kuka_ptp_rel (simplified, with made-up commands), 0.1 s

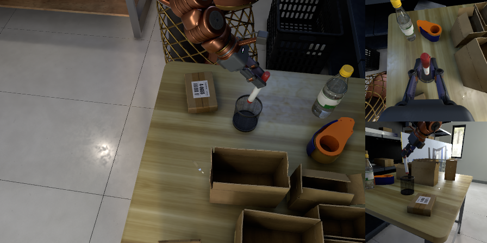R joints 55 16 12 14 30 26 77, 457 -498 233, 66 27 -70, 39 -92 0, 19. Torso joints 560. Camera 631 -1029 891, -34 39 -86, 79 61 -4

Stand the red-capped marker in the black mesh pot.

PTP_REL {A1 -0.05, A2 0.05, A3 0.03, A4 0.03, A5 0.02, A6 -0.06, A7 -0.17}
GRIP(0.3)
